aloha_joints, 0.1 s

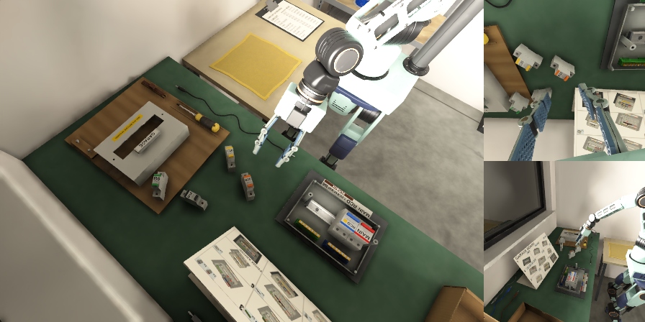R joints -45 23 -58 120 45 28 -58, 546 -49 209, 43 -5 -90, -20 97 -16, 57. Torso joints 410. Base. Camera 830 46 755, -36 -23 -91, -63 77 6
[-0.781, 0.401, -1.017, 2.088, 0.787, 0.482, -1.006, 0.41, 0.410, 0.000, 0.000, 0.000]

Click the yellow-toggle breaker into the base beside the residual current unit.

[-0.766, 0.474, -1.058, 2.082, 0.837, 0.492, -0.832, 0.41, 0.410, 0.000, 0.000, 0.000]
